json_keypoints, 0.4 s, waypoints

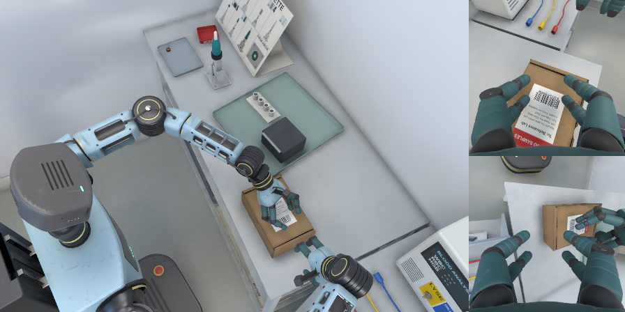R 508 -305 177, 6 47 -88, 14 87 47, 49, tips 19 -33 131, 19 32 131, -19 33 131, -19 -33 131. L 550 -167 128, 18 -65 -74, -97 -23 -3, 49, tips 19 33 131, 19 -32 131, -19 -36 131, -19 33 131. Base. Camera 191 -422 1174, 29 43 -86, 83 -56 0
{"right": {"points": [501.2, -361.2, 282.5, 503.4, -335.3, 160.4, 512.9, -275.0, 192.9], "thumb": [19.0, -32.9, 131.5], "index": [18.6, 32.5, 131.2], "middle": [-18.6, 32.9, 131.2], "ring": [-18.6, -32.9, 131.1]}, "left": {"points": [528.8, -88.5, 216.9, 516.6, -174.7, 127.4, 583.7, -158.7, 129.4], "thumb": [18.7, 32.9, 131.3], "index": [18.6, -32.3, 131.3], "middle": [-18.6, -36.0, 130.8], "ring": [-18.6, 32.5, 131.3]}, "base": [0.0, 0.0, 0.000]}

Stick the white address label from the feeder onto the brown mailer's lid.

{"right": {"points": [501.2, -361.1, 282.6, 503.4, -335.5, 160.3, 512.9, -274.8, 193.0], "thumb": [19.1, -33.0, 131.5], "index": [18.6, 33.5, 130.9], "middle": [-18.6, 32.7, 131.2], "ring": [-18.6, -33.0, 131.1]}, "left": {"points": [524.6, 11.9, 256.5, 511.5, -75.0, 167.7, 579.2, -58.6, 169.0], "thumb": [18.7, 33.3, 131.3], "index": [18.6, -33.0, 131.2], "middle": [-18.6, -34.2, 131.5], "ring": [-18.6, 33.2, 131.2]}, "base": [0.1, 0.1, 0.000]}
